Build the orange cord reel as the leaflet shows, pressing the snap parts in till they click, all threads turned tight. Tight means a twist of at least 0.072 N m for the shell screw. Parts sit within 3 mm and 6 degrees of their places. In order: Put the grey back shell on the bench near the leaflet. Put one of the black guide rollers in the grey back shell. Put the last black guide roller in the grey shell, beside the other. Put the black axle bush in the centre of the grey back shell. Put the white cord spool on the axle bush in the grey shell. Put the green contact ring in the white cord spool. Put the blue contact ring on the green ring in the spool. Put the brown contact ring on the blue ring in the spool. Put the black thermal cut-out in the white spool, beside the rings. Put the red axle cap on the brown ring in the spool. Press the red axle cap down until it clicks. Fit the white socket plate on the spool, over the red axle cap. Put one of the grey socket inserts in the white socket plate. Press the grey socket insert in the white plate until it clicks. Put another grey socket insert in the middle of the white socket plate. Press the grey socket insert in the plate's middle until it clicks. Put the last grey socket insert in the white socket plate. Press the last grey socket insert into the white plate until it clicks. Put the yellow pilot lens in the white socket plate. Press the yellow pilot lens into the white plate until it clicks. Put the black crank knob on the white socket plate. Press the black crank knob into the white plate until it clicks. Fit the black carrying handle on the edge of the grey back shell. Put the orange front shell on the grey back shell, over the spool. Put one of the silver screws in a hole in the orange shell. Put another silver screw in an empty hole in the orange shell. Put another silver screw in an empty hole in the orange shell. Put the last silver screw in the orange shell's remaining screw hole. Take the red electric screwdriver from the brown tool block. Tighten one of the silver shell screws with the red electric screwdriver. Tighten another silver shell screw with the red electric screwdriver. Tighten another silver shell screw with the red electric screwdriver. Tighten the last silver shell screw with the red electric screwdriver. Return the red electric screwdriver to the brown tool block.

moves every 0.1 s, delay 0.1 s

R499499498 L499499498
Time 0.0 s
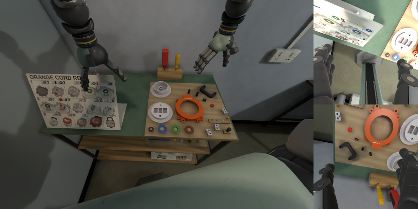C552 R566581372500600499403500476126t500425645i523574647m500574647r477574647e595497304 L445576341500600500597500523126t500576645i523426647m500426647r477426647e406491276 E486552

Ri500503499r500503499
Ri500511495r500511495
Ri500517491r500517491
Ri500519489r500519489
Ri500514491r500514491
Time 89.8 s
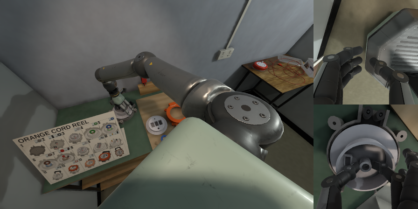C552 R434670374507600497591492459017t500481645i523579645m500516646r477577645e489563348 L436775191500600500571500571013t500517645i523485647m500485647r477485647e417629186 E454552

R501503499
R501504499
R501504499
R501504499
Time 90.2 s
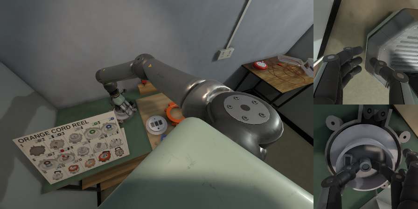C552 R434673374507600497591493459017t500481645i523579645m500516646r477577645e488565347 L436775191500600500571500571013t500517645i523485647m500485647r477485647e417629186 E454552

R501504499
R502503499
R502501500
hold
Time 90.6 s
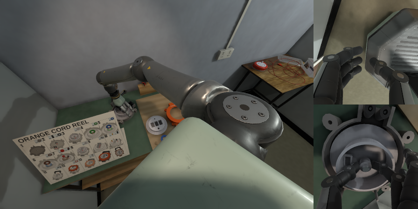C552 R434675374507600497591492460017t500481645i523579645m500516646r477577645e488566346 L436775191500600500571500571013t500517645i523485647m500485647r477485647e417629186 E454552

R501499499
hold
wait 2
R502500499
R502500500
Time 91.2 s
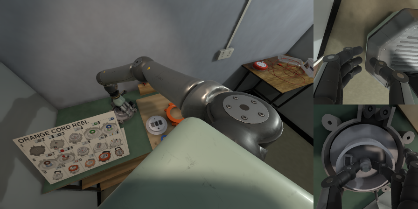C552 R434675374507600497591492460017t500481645i523579645m500516646r477578645e487566346 L436775191500600500571500571013t500517645i523485647m500485647r477485647e417629186 E454552

R501498499
R502499499
R502499500
hold
hold
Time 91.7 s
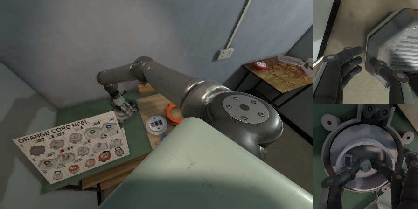C552 R434675374507600497591492459017t500481645i523579645m500516646r477578645e488566346 L436775191500600500571500571013t500517645i523485647m500485647r477485647e417629186 E454552

hold
Rt500511496i500499500m500483492
Rt500505498m500492497
Rt500499500i500501500m500500501
Ri500501500m500501500
hold
Rt500499500i500499500m500501499
Rt500498500m500502500
Rt500495500i500504498m500505500r500504498
Rt500495500i500514492r500516491
Rt500496500i500517490r500517490
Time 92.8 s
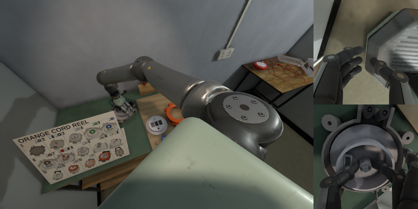C552 R434675374507600497591492459024t500478645i523579644m500520646r477578645e488566346 L436775191500600500571500571013t500517645i523485647m500485647r477485647e417629186 E454552

Ri500516490r500518489
Rt500497500i500512491m500502500r500512491
Rt500496500i500508494r500508494
Rt500496501r500503497
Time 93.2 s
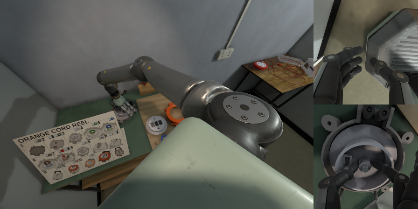C552 R434675374507600497591492460028t500476644i523598633m500522646r477599632e488566347 L436775191500600500571500571013t500517645i523485647m500485647r477485647e417629186 E454552

Rm500502500r500504496
R501496499t500496501i500501499r500503497
R501491499m500503501
R501487500t500496501r500503498
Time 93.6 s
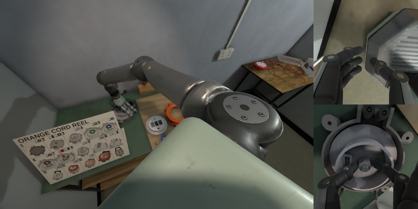C552 R434674374507600497591493460030t500475645i523602629m500523646r477600632e488566347 L436775191500600500571500571013t500517645i523485647m500485647r477485647e417629186 E454552

R502485499t500501500m500500501
R502488498t500502500m500499500r500503497
Ri500502498
Rr500501499
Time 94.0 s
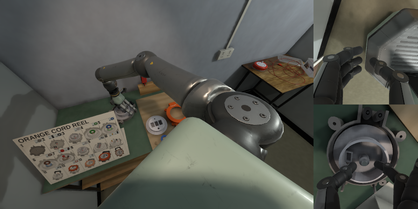C552 R435669374507600497591493460034t500473645i523601631m500524647r477602630e490562349 L436775191500600500571500571013t500517645i523485647m500485647r477485647e417629186 E454552

hold
hold
R505493498t500497500m500504500
R510485495t500493500m500507500
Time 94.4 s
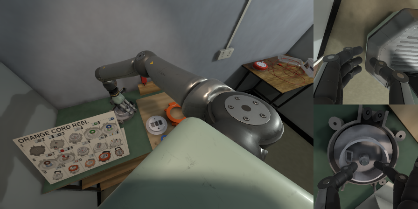C552 R435669374507600497591492460032t500474645i523601631m500524647r477603629e490562349 L436775191500600500571500571013t500517645i523485647m500485647r477485647e417629186 E454552

R521484489500501500500t500490500m500511500
R533488484500503500500t500488500m500512500
R542494480500503501500t500490500
R546499477499503501500
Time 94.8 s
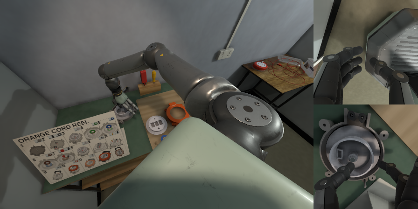C552 R443664370507600498590493458049t500466645i523601631m500533647r477603629e502557356 L436775191500600500571500571013t500517645i523485647m500485647r477485647e417629186 E454552

R548502475499504500500
R548503475499504500500
R548503475500504500500e544500506
R549503475500504500500e542500503
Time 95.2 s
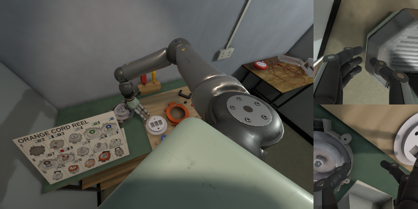C552 R463664359505600497588494453060t500460645i523601631m500538647r477603629e524557362 L436775191500600500571500571013t500517645i523485647m500485647r477485647e417629186 E454552

R549503475500503500500e542500501 Le499500500
R549504475499503500500e543500499
R548503475499504500500
R548502475500504500500
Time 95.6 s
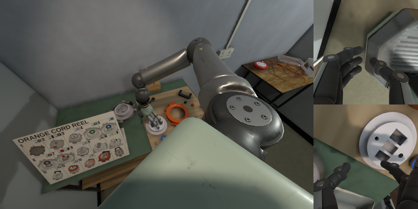C552 R485665349505600497585495448061t500460645i523601631m500538647r477603629e544556363 L436775191500600500571500571013t500517645i523485647m500485647r477485647e416629186 E454552

R549503475500504500500
R549504474500504500500
R548504475500503500500
R548504476500503500500
